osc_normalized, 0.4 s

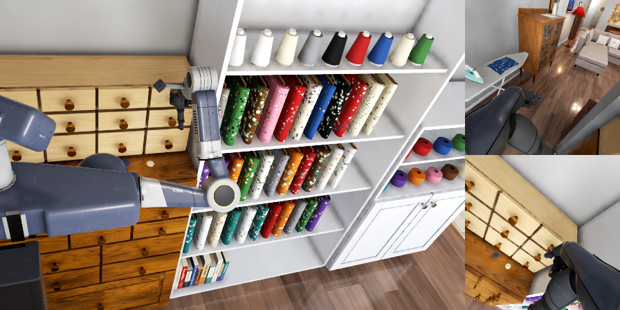R 367 -462 1430, 0 -1 -100, 100 0 0, 71, tips 15 -12 123, 16 104 124, 6 44 80, -10 39 72, -21 38 70. L 382 383 1473, 45 -52 -73, -68 -72 9, 96, tips 15 12 123, 21 -106 124, 4 -106 125, -13 -107 122, -28 -104 102. Camera -612 -112 2270, 63 -38 -68, -32 -92 21

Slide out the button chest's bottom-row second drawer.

[0.022, 0.046, -0.040, -0.041, -0.021, 0.054, -0.22, 0.001, 0.068, 0.006, 0.001, -0.066, 0.006, 0.000, 0.001, -0.023, -0.001, 0.006, -0.020, 0.001, 0.002, -0.017, 0.000, 0.000, 0.000, 0.000, 0.000, 0.000, -1.00, 0.000, 0.000, 0.000, 0.000, 0.000, 0.000, 0.000, 0.000, 0.000, 0.000, 0.000, 0.000, 0.000, 0.000, 0.000]
